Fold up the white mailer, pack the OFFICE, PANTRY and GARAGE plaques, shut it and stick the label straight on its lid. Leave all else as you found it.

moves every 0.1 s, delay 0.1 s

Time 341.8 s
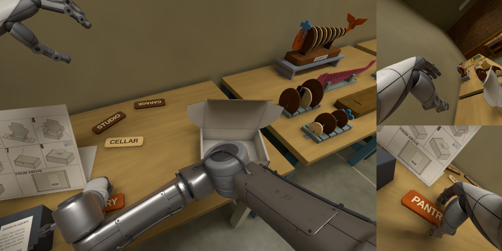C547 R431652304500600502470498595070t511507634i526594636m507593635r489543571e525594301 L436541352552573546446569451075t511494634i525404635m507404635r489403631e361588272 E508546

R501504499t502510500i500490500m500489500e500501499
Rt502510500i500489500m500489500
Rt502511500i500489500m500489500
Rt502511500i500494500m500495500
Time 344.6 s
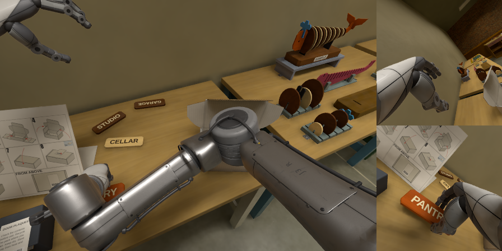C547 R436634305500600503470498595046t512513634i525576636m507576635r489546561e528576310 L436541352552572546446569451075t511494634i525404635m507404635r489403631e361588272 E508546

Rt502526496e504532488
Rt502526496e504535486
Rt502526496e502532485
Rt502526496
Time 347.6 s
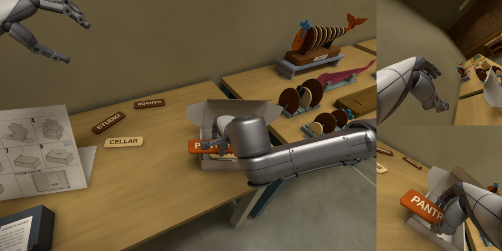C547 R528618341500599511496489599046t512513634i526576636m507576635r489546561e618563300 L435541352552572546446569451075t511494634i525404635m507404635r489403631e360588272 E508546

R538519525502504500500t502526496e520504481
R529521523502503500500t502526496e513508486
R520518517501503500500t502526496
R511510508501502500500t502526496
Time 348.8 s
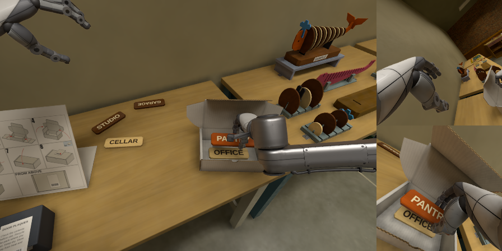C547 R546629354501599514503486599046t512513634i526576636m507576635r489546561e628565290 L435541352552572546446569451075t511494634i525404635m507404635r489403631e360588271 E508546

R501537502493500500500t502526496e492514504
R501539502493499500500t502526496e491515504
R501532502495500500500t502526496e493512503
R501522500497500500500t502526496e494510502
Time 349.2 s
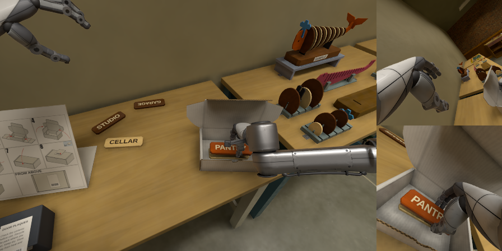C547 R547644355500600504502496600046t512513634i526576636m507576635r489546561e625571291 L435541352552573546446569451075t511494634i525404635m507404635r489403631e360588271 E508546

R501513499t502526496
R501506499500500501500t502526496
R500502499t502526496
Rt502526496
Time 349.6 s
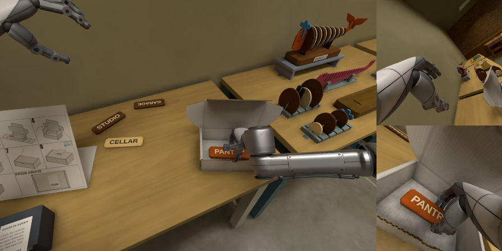C547 R547650355500600502503498600046t512513634i526576636m507576635r489546561e624575291 L435541352552572546446569451075t511494634i525404635m507404635r489403631e360588272 E508546

Rt503526496
Rt503526496
Rt503526496
Rt503526496 Lt499503500i500496500m500498500r500506499
Rt503526496 Lt499509500i500493501m500493501r499526492
Rt503526496 Lt498513499i501487500m500488500r499548469
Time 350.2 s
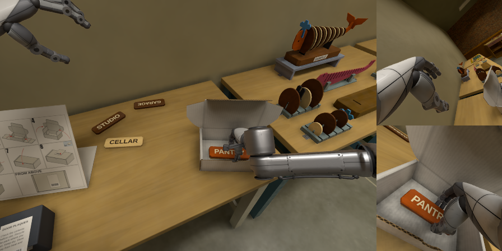C547 R547650355500600502503498600046t512513634i526576636m507576635r489546561e624575291 L435541352552572546446569451079t511496634i525401636m507402635r489408631e360588271 E508546

Rt503526496 Lt498512499i501489499m500487500r501544452
Rt503526496 Lr500522457
Rt503526496 Lr501505477
Rt503526496 Li500499500r501502491
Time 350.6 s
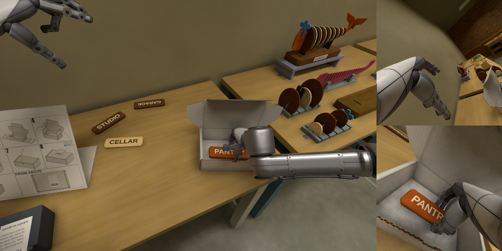C547 R547650355500600502503498600046t512513634i526576636m507576635r489546561e624575291 L435541352552572546446569451104t509510633i526388635m507388636r488457579e360588271 E508546

Rt503526495 Lr501500494
Rt503526495e499509497
Rt503526496e500528487
Rt503526496e498544479
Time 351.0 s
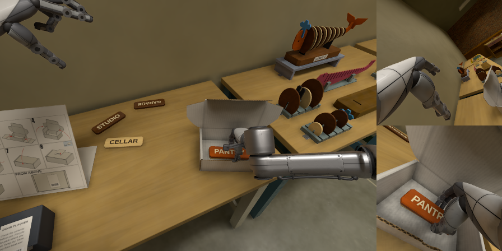C547 R547650355500600502503498600046t513514634i526576636m507576635r489546561e624576291 L435541352552572546446569451104t509510633i526388635m507388636r489457572e360588271 E508546

Rt503526496i498487497e494551475
R501499499t503526496e488553474
Rt503526496e482553474
Rt503526496e477552474
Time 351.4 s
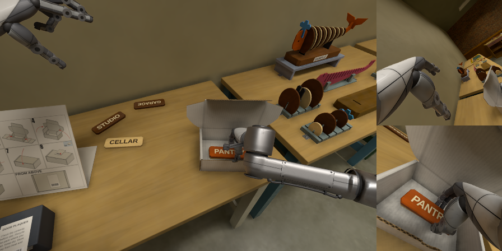C547 R546650355500600502502498600046t513514634i526576636m507576635r489546561e622596281 L435541352552572546446569451104t509510633i526388635m507388636r489457572e360588272 E508546

Rt503526496e472550475
Rt503526496e466548475
Rt503526496e459545476
Rt503526496e454542477
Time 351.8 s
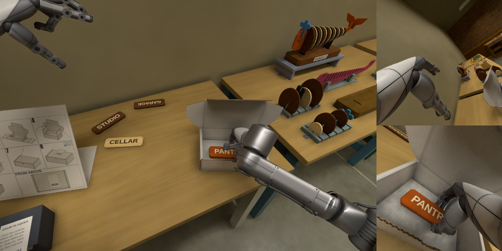C547 R547650355499600502503498600046t513514634i526576636m507576635r489546561e611617270 L435541352552573546446569451104t509510633i526388635m507388636r489457572e360588272 E508546

Rt503526496e449537479
Rt503526496e445533481
Rt503526496e447525485
Rt502526496e467514493
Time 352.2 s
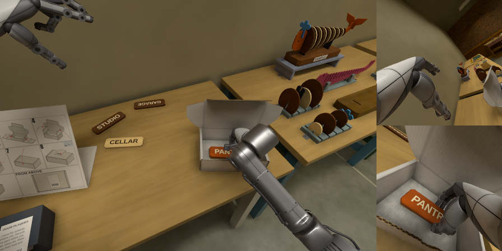C547 R547650355499600502503498600046t513514634i526576636m507576635r489546561e590634260 L435541352552573546446569451104t509510633i526388635m507388636r489457572e360588272 E508546

Rt502526496
Rt502526496
Rt502526496
Rt502526496
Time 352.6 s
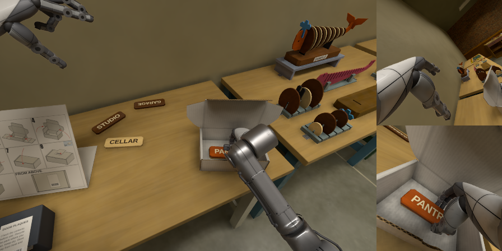C547 R547650355500600502503498600046t513514634i526576636m507576635r489546561e582637258 L435541352552573546446569451104t509510633i526388635m507388636r489457572e360588272 E508546

R500499499t501513499i499494499m499495499 L501504501499499500500t501494501i500503501m500503500
Rt500501500i500499500m500499500 L503513505498497501500t501492501i500505501m500505500
R501498499t500499500i500501500m500501500 L506524511496494502500
R501497498501500500500 L509534517493491503500i500503500m500505500
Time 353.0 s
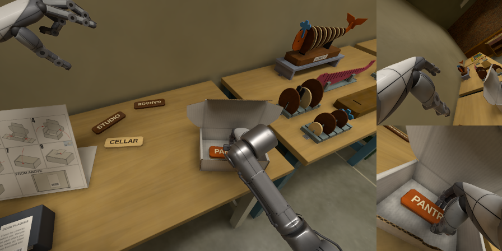C547 R547650355500600502503498600049t512512634i526577636m507576636r489546561e582637258 L436545354550574546447567448096t510504634i526392636m507392635r489457572e361589272 E508546

R501492497503500500500i500501500m500501500 L509540522492489503500t500499500i500503499
R501483497504500500500t500499500i500501500m500501500 L509542524492488503500t500499500i500499500m500501500e513516510
R500470496506500500500t499496500i500505500m500505500r500499501 L509541526492488503500t500491501i500502501m500503500r500499498e517519515
R500459495508500500500t499495500i500511500m500512500r500498505 L509539528492489503500t500499500i500501500m500501500r500499500
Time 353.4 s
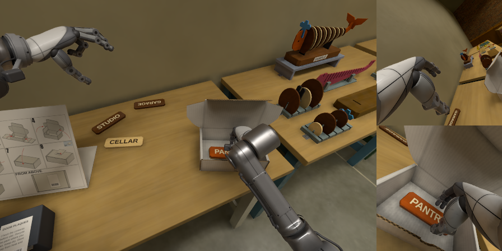C547 R547645355500600507503493600051t512511634i526579636m507578636r489546561e583637257 L439563364540581543454558433091t510501634i526393636m507395635r489457572e364593273 E508546

R505455492509499500500t499493500i500513500m500514500r500497507 L508538530493489503500t500495501i500505500m500503500r500500499
R514455489508496500500t499493500i500513500m500513500r500498507 L508536532493488503500t499504499i500500499m500499500r500500501
R525461485506492500500t499496500r500500505 L508535533492488504500m500499500
R535469482503489500500t500499500r500500503 L508535534492489504500
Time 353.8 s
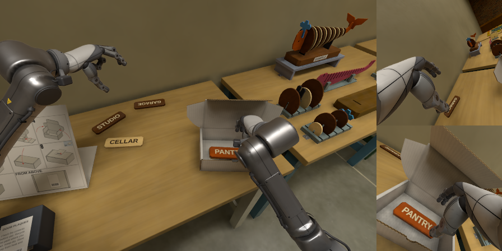C547 R550626352500598519499481598076t511503634i526595636m507594636r490543569e586636258 L441579377530587539464548420086t510499634i526397636m507397635r489456571e372599281 E508546

R541476480501488501500t500502500r500500502 L508535534492489503500
R542477480501487501500 L508535535492488503500t500501500
R542477480501487501500t500503500 L507534535493488503500
R542477480501487500500 L506534535493488503500
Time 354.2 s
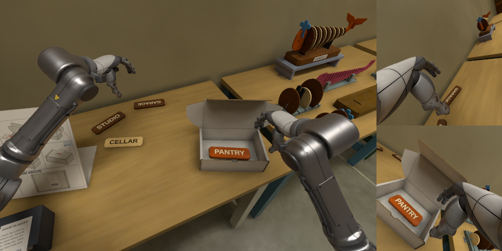C547 R566616344495598522481478596076t511504634i526597636m507596636r490543571e601632253 L444595392520593531476536410090t510502634i526396635m507396635r489456571e381603291 E508546

R541477480501487500500 L506535535492489504500
R541477480501487501500 L507535535492489504500
R542477480501487501500 L507535535493488503500
R542477479501487501500 L507535536493488503500
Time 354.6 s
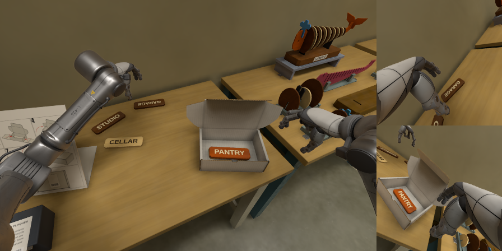C547 R584606336491597522463476590075t511505634i526597636m507596636r490543571e619623243 L446611407512597522490523403090t510502634i526396635m507396635r489456571e394605301 E508546

R537480482501489501500e525480482 L506534536493489503500
R528485486501491501500e516486489 L506534535493489503500
R517490491500494501500 L505535535492488503500
R507495496 L505536536492488504500
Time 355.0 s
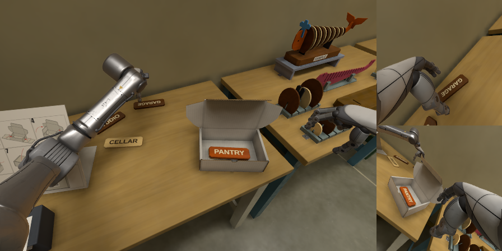C547 R597598329487597522449474582075t511505634i526597636m507596636r490543571e630615235 L448626422505599512506511401090t510502634i526396635m507396635r489456572e409604312 E508546

L505531532494490503500
R499499499 L504524525496492502500
L502514514498495501500
L500505505
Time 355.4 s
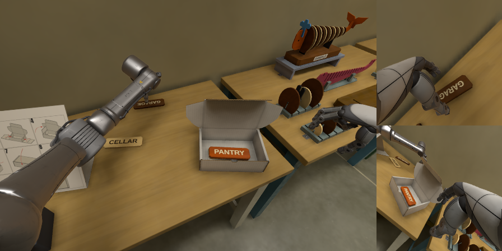C547 R598598328486597521449474582075t511505634i526597636m507596636r490543571e631614234 L450638434500600502518502402090t510502634i526396635m507396635r489456572e426597322 E508546

hold
hold
L499499499500500500500
hold
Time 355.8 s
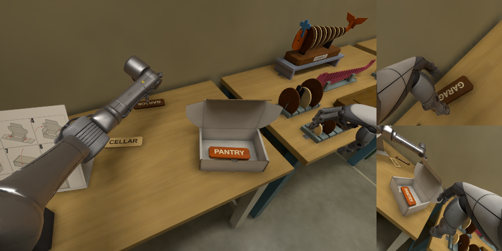C547 R598598328486597521449474582075t511505634i526597636m507596636r490543571e631614234 L450639435500600502519502402090t510502634i526396635m507396635r489456572e429595324 E508546

hold
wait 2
R498499499 L499498498
hold
hold
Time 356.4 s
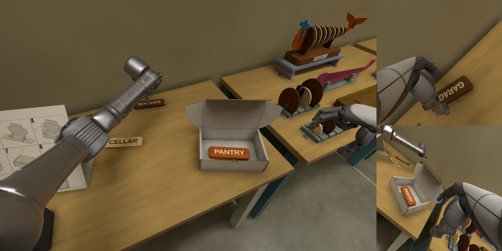C547 R598598329486597521449474582075t511505634i526597636m507596636r490543571e631614234 L450639435500600502519502402090t510502634i526396635m507396635r489456572e429595324 E508546

hold
L498512498t501496500i500504500m500503500
L497526498t501493500i500507500m500507500
L497533498t502491500i500509500m500510500
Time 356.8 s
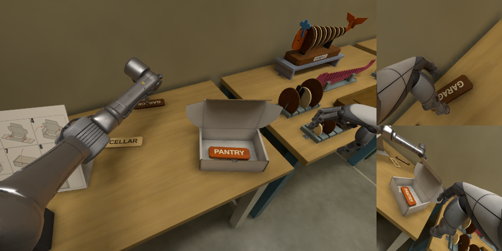C547 R598598329486597521449474582075t511505634i526597636m507596636r490543571e631614234 L449643435500600502519502402085t510500634i526398635m507398635r489456572e429596323 E508546

L498530499t502490500i500510500m500510500
L499520499t502490500i500510500m500510500
L500509498t502489500i500511500m500510500
L499503498t502489500i500511500m500511500
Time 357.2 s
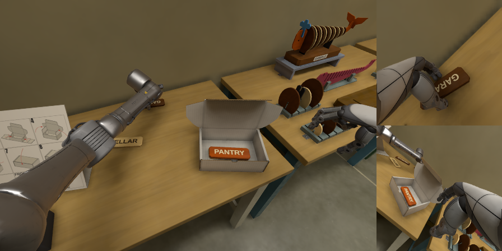C547 R598598329486597521449474582075t511505634i526597636m507596636r490543571e631614234 L449654435500600502519502402060t512487634i526411635m507411636r489456572e433598322 E508546

Lt502490500i500511500m500511500
Lt502490500i500505500m500505500
Lt500497500i500501500m500501499
Lt501487498i499505499m500505498r500500497
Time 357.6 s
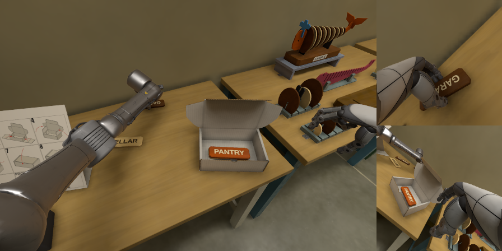C547 R598598329486597521449474582075t511505634i526597636m507596636r490543571e631614235 L449654435500600502519502402049t513484634i526420636m507419636r489456572e433598323 E508546

Lt502478496i499509498m500509497
Lt502476496i499510498m500510497r500500497
Lt502475495i499512498m499512497r500500497
Lt502475495r500500497
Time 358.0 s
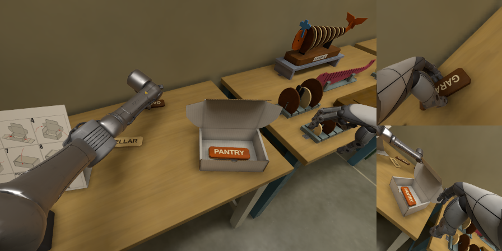C547 R598598329486597521449474582075t511505634i526597636m507596636r490543571e631614235 L449654435500600502519502402047t513483634i526421635m507420635r489456568e433598323 E508546

Lt502475495r500500497
Lt502475496r500500497
Lt502475496r500499497
Lt502475495r500499497
